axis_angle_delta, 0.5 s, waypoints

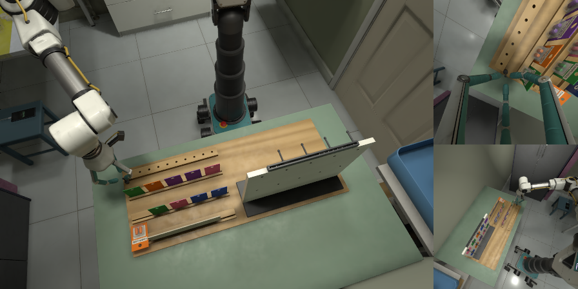R 521 -454 91, 0 0 -100, 99 15 0, 24, tips 0 -19 199, 16 9 200, -16 9 199. Base. Camera 851 -149 889, -44 3 -90, 13 99 -4

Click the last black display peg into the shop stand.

position: -0.1 -0.2 -5.6; rotation: -0.81 -0.57 -0.13 0.1; gripper: 2.4; index: 0.0 0.0 0.0; middle: 0.1 0.0 0.0
base: 0.0 0.0 0.0
